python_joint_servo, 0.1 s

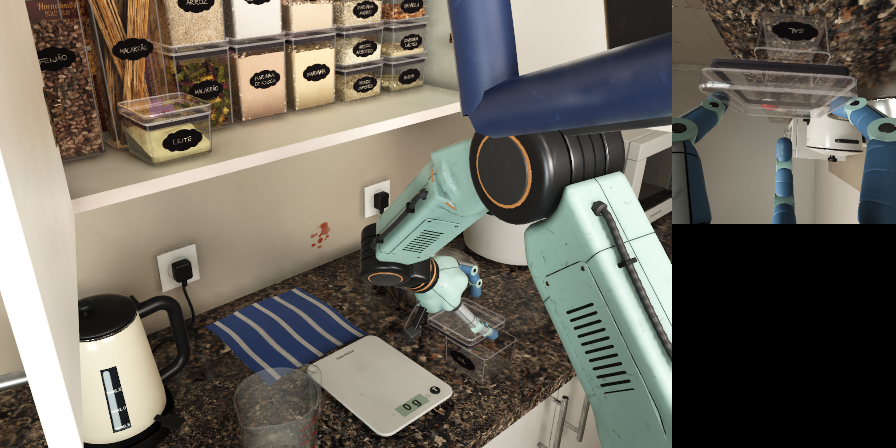R joints 11 31 100 -65 56 60, 494 -293 157, -2 -78 -63, 90 -29 33, 80, tips 0 -69 148, 51 29 147, -15 9 146. Torso joints 318. Camera -46 415 719, 71 -56 -43, -62 -78 -2
arm.servo_j([0.193, 0.548, 1.752, -1.136, 0.986, 1.047])
arm.gripper.move(0.080)
arm.move_thumb(0.000, -0.069, 0.148)
arm.move_index(0.051, 0.029, 0.147)
arm.move_middle(-0.015, 0.009, 0.146)
torso.move(0.318)

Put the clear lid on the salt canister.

arm.servo_j([0.201, 0.615, 1.718, -1.169, 0.986, 1.096])
arm.gripper.move(0.065)
arm.move_thumb(0.000, -0.059, 0.149)
arm.move_index(0.041, 0.015, 0.146)
arm.move_middle(-0.015, 0.008, 0.146)
